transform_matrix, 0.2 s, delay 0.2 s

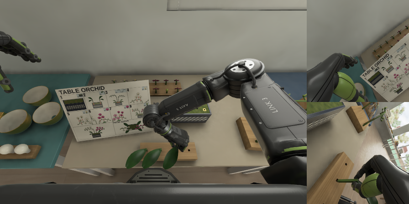R 253 -104 117, -36 -3 -93, 2 -100 3, 0, tips 16 38 123, 16 56 125, 7 45 63, -10 43 56, -22 42 51. L 355 354 459, 0 0 -100, -100 0 0, 96, tips 15 12 123, 21 -106 124, 4 -106 125, -13 -107 122, -28 -104 102. Base. Head 0 54. Camera 95 3 684, 58 0 -81, 0 -100 0
right matrix: 0.934 0.016 -0.358 0.253 0.006 -1.000 -0.030 -0.104 -0.358 0.026 -0.933 0.117; gripper: 0.000; thumb: 0.016 0.038 0.123; index: 0.016 0.056 0.125; middle: 0.007 0.045 0.063; ring: -0.010 0.043 0.056; little: -0.022 0.042 0.051
left matrix: 0.000 -1.000 -0.002 0.355 -1.000 0.000 -0.002 0.354 0.002 0.002 -1.000 0.459; gripper: 0.096; thumb: 0.015 0.012 0.123; index: 0.021 -0.106 0.124; middle: 0.004 -0.106 0.125; ring: -0.013 -0.107 0.122; little: -0.028 -0.104 0.102
base: 0.000 0.000 0.000
head: 0.002 0.948

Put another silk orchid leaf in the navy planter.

right matrix: 0.933 0.034 -0.358 0.264 0.022 -0.999 -0.037 -0.113 -0.359 0.027 -0.933 0.128; thumb: 0.016 0.044 0.122; index: 0.017 0.049 0.123; middle: 0.006 0.045 0.063; little: -0.021 0.041 0.051
left matrix: 0.000 -1.000 -0.002 0.355 -1.000 0.000 -0.003 0.354 0.003 0.002 -1.000 0.459
